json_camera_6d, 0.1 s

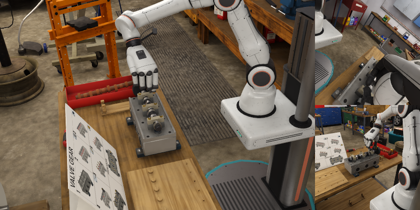R -34 -63 1511, 6 83 56, 41 49 -77, 0, tips 24 53 155, 26 78 157, 9 63 97, -14 58 86, -31 57 78. Base. Camera 958, -5 -83 -56
{"arm": {"position": [-0.034, -0.063, 1.511], "rotation": [0.908, -0.274, 0.316, 0.415, 0.490, -0.767], "gripper": 0.000, "thumb": [0.024, 0.053, 0.155], "index": [0.026, 0.078, 0.157], "middle": [0.009, 0.063, 0.097], "ring": [-0.014, 0.058, 0.086], "little": [-0.031, 0.057, 0.078]}, "base": [0.000, 0.000, 0.000]}

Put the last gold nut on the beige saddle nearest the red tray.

{"arm": {"position": [-0.034, -0.061, 1.512], "rotation": [0.908, -0.274, 0.316, 0.415, 0.490, -0.767], "gripper": 0.000, "thumb": [0.025, 0.057, 0.153], "index": [0.027, 0.074, 0.155], "middle": [0.009, 0.063, 0.095], "ring": [-0.014, 0.059, 0.084], "little": [-0.030, 0.058, 0.076]}, "base": [0.000, 0.000, 0.000]}
